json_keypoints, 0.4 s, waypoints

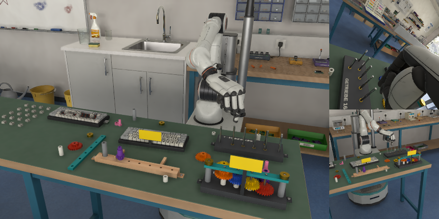R 481 175 996, 16 22 -96, 46 85 27, 0, tips 30 63 114, 24 68 177, 9 62 106, -14 57 94, -31 55 85. Base. Camera 1560 249 1513, -86 -30 -41, -32 95 0
{"arm": {"points": [461.3, 149.6, 1111.6, 476.1, 167.0, 993.4, 485.3, 183.9, 998.7], "thumb": [30.0, 62.6, 113.9], "index": [24.4, 68.1, 176.9], "middle": [8.8, 61.8, 105.9], "ring": [-14.4, 56.9, 93.7], "little": [-31.4, 55.3, 84.7]}, "base": [0.0, 0.0, 0.000]}

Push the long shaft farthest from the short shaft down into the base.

{"arm": {"points": [461.6, 149.6, 1104.2, 476.3, 167.3, 986.0, 485.5, 184.2, 991.4], "thumb": [29.9, 62.8, 113.6], "index": [24.3, 67.8, 176.8], "middle": [9.1, 61.8, 106.3], "ring": [-14.4, 56.9, 94.0], "little": [-31.4, 55.1, 84.9]}, "base": [-0.1, -0.2, 0.000]}
